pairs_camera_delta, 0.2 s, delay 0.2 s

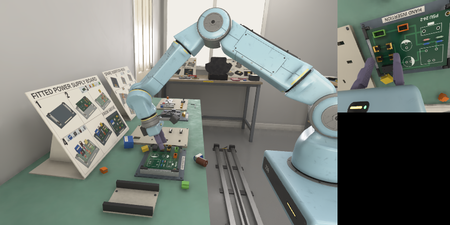R -26 121 759, 38 90 23, -14 30 -95, 44. Camera 383, 2 -96 -29

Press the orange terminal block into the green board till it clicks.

position x=-28 y=-13 z=-22 rotation rx=+1.6 ry=+2.8 rz=+8.5
